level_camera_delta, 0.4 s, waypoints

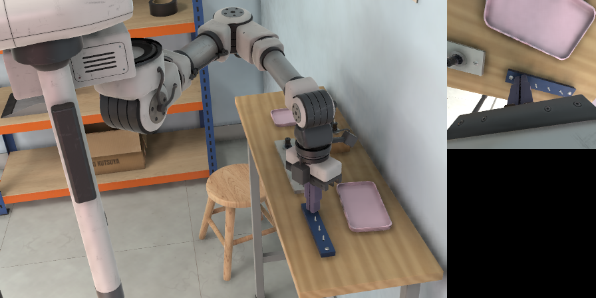R 133 750 977, 1 100 0, 61 -1 -79, 1. Base. Camera 1579, -4 52 85, 100 7 0

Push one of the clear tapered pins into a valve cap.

R500492501500500500499 B500500500
